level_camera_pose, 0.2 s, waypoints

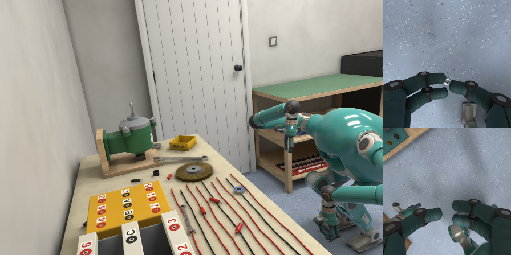R 438 602 1347, -9 100 -2, 18 4 98, 13, tips 0 -16 130, 12 15 131, -12 15 130. L 529 946 1096, -1 100 0, -30 0 96, 2, tips 0 11 129, 12 -10 131, -12 -5 129. Base. Camera 1282, -3 29 96, 99 12 0
R610650587491600498518504598013t500500500i500500500m500500500 L632737524499600500470500596002t500500500i500500500m500500500 B500500500

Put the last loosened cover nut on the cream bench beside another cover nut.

R610650587491600498518504598014t500501500m500499500 L626725522499600500470500596000t500498499i500505497
